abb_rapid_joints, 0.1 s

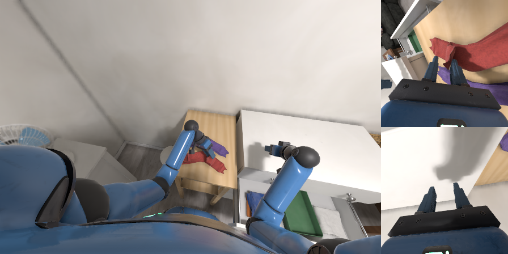R joints 23 5 129 13 -101 -16, 507 -342 456, 59 0 -81, 1 100 0, 44. L joints -17 15 97 39 -109 -1, 456 -34 365, -19 -56 -81, 47 67 -58, 31. Torso joints 697. Base. Head 11 52. Camera 104 15 1054, 61 12 -78, 20 -98 0
T_ROB_R: MoveAbsJ [23.0,5.2,129.5,13.2,-100.6,-16.1], vmax, fine, tool0;
T_ROB_R: g_MoveTo 43.5;
T_ROB_L: MoveAbsJ [-16.7,15.2,97.4,38.7,-109.4,-1.0], vmax, fine, tool0;
T_ROB_L: g_MoveTo 31.2;
Set_torso [697.1];
Set_base [0.0,0.0,0.0];
Set_head [11.5,51.6];

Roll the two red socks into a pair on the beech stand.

T_ROB_L: MoveAbsJ [-20.5,13.8,102.1,30.3,-108.8,1.0], vmax, fine, tool0;
Set_base [-0.1,0.0,0.0];
